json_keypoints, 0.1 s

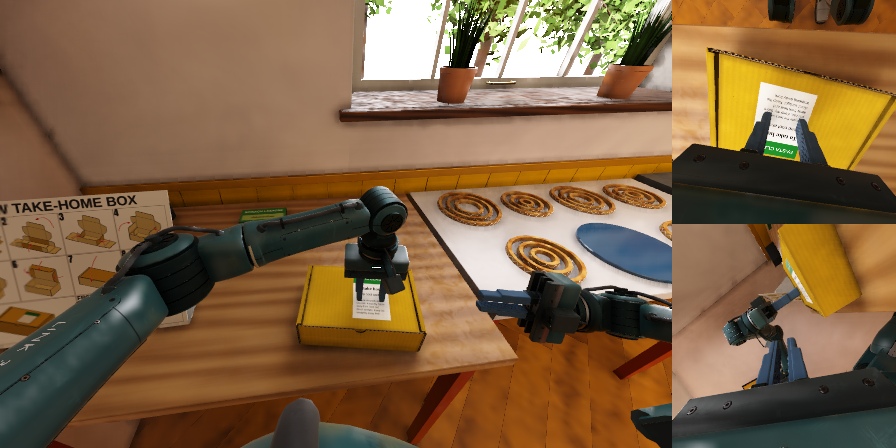R 339 -304 152, 26 97 -2, -34 7 -94, 11. L 420 -122 95, 0 0 -100, 19 98 0, 35. Base. Head -7 37. Camera 116 -11 517, 79 -10 -60, -12 -99 0
{"right": {"points": [308.3, -420.0, 154.6, 344.6, -305.2, 166.9, 334.1, -302.9, 137.8]}, "left": {"points": [420.1, -121.7, 215.4, 425.3, -94.8, 95.4, 414.7, -148.8, 95.5]}, "base": [0.0, 0.0, 0.000], "head": [-0.125, 0.647]}

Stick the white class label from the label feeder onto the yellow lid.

{"right": {"points": [308.4, -419.5, 154.5, 344.7, -304.7, 166.9, 334.2, -302.5, 137.8]}, "left": {"points": [397.8, -117.0, 208.4, 402.7, -90.0, 88.4, 392.2, -144.0, 88.4]}, "base": [-0.1, 0.0, 0.000]}
